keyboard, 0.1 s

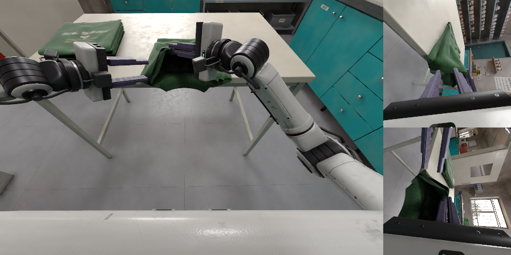R -57 217 463, -69 23 69, 4 -93 36, 3. L -157 259 407, 60 38 70, 24 -93 28, 42. Base. Head 0 55. Camera 1124, 0 82 57, 100 0 0

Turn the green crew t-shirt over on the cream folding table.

R> x3 L> z3
